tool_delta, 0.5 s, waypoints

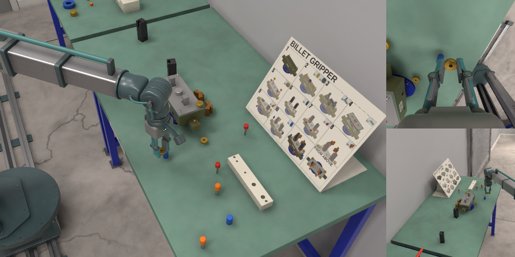R -95 953 810, 0 100 0, -71 0 -71, 23. Base. Camera 1027, 0 73 69, 100 0 0

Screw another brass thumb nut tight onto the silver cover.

R441449474500500390491 B500500500
